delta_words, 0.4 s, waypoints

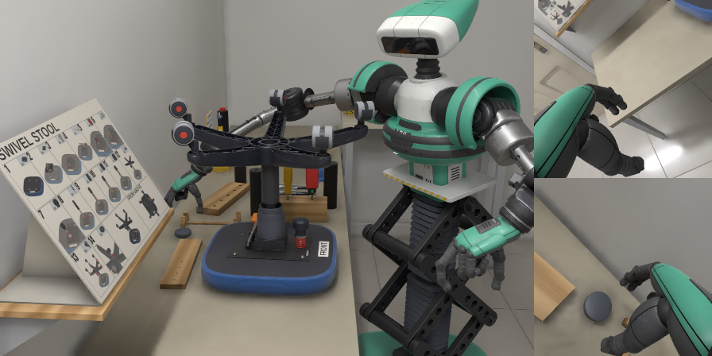R -279 689 1719, 3 100 3, -99 4 -11, 80, tips 15 -1 125, 24 94 126, 6 95 125, -10 41 66, -21 39 60. L 362 517 914, -1 100 -1, 100 0 -10, 72, tips 15 -3 124, 24 -90 125, 7 -90 125, -10 -40 66, -21 -39 59. Base. Camera 777, -1 32 95, 100 2 0

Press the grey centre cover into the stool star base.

R left 9 down 27 near 10 tipnear 1 ccw 2 tipleft 2 open 1t500500500i500500500m500500500r500500500l500500499 L right 0 tipaway 0t499501500r500500499l499500500 B500500500
